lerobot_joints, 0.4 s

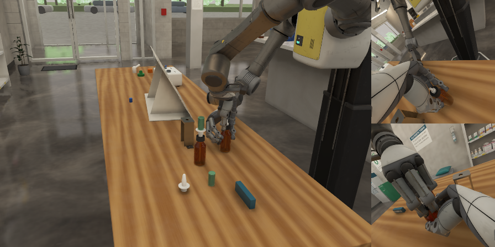R joints 26 8 -47 86 -142 29 -122, 494 243 54, -16 86 -48, 98 19 0, 31, tips 14 25 134, 25 71 135, 7 74 135, -11 72 131. L joints 92 65 -115 109 142 -45 -97, 493 244 100, 1 -1 -100, 51 86 -1, 35, tips 14 -25 134, 26 -76 135, 7 -76 135, -11 -44 71. Torso joints 761. Base. Camera 751 1196 500, -11 -92 -38, -99 12 1
{"right_j1.pos": 26.0, "right_j2.pos": 8.2, "right_j3.pos": -46.7, "right_j4.pos": 86.1, "right_j5.pos": -142.2, "right_j6.pos": 29.4, "right_j7.pos": -122.4, "right_grip.pos": 30, "right_thumb_x.pos": 14.5, "right_thumb_y.pos": 25.4, "right_thumb_z.pos": 133.9, "right_index_x.pos": 24.8, "right_index_y.pos": 70.9, "right_index_z.pos": 135.3, "right_middle_x.pos": 6.7, "right_middle_y.pos": 73.7, "right_middle_z.pos": 135.0, "right_ring_x.pos": -10.7, "right_ring_y.pos": 71.8, "right_ring_z.pos": 131.4, "left_j1.pos": 91.8, "left_j2.pos": 65.0, "left_j3.pos": -114.8, "left_j4.pos": 109.4, "left_j5.pos": 142.1, "left_j6.pos": -44.6, "left_j7.pos": -97.3, "left_grip.pos": 34, "left_thumb_x.pos": 14.4, "left_thumb_y.pos": -24.9, "left_thumb_z.pos": 133.9, "left_index_x.pos": 25.7, "left_index_y.pos": -75.9, "left_index_z.pos": 135.3, "left_middle_x.pos": 6.8, "left_middle_y.pos": -76.3, "left_middle_z.pos": 134.9, "left_ring_x.pos": -10.7, "left_ring_y.pos": -43.7, "left_ring_z.pos": 71.1, "t1.pos": 761.3, "forward.pos": 0.0, "left.pos": 0.0, "turn_left.pos": 0.0}

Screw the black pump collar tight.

{"right_j1.pos": 26.0, "right_j2.pos": 8.2, "right_j3.pos": -46.8, "right_j4.pos": 85.7, "right_j5.pos": -142.0, "right_j6.pos": 29.1, "right_j7.pos": -122.4, "right_grip.pos": 15, "right_thumb_x.pos": 16.4, "right_thumb_y.pos": 58.3, "right_thumb_z.pos": 122.2, "right_index_x.pos": 22.7, "right_index_y.pos": 53.9, "right_index_z.pos": 129.5, "right_middle_x.pos": 6.3, "right_middle_y.pos": 62.6, "right_middle_z.pos": 131.3, "right_ring_x.pos": -10.4, "right_ring_y.pos": 68.3, "right_ring_z.pos": 130.3, "left_j1.pos": 91.7, "left_j2.pos": 65.2, "left_j3.pos": -114.6, "left_j4.pos": 109.4, "left_j5.pos": 142.2, "left_j6.pos": -44.7, "left_j7.pos": -97.6, "left_grip.pos": 26, "left_thumb_x.pos": 14.9, "left_thumb_y.pos": -28.4, "left_thumb_z.pos": 133.9, "left_index_x.pos": 25.7, "left_index_y.pos": -70.9, "left_index_z.pos": 135.3, "left_middle_x.pos": 6.8, "left_middle_y.pos": -72.8, "left_middle_z.pos": 134.9, "left_ring_x.pos": -10.6, "left_ring_y.pos": -43.8, "left_ring_z.pos": 70.7, "t1.pos": 761.0, "forward.pos": 0.2, "left.pos": 0.0, "turn_left.pos": 0.0}
